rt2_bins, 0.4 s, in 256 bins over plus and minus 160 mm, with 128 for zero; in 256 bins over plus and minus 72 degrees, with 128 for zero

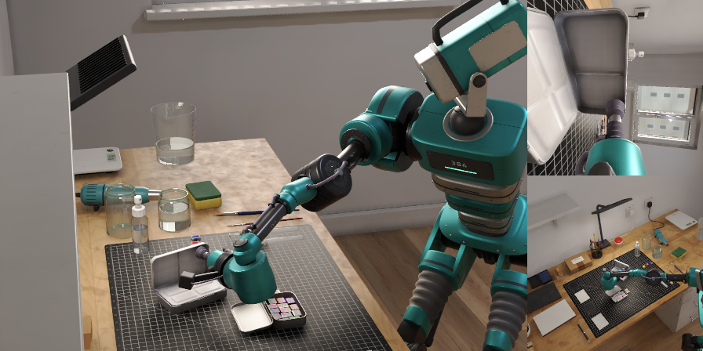R 580 -344 75, -39 -91 -13, 14 -20 97, 40. Camera 1736 527 823, -78 -49 -38, -53 85 0

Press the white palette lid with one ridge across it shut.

0 125 120 150 154 116 126 0
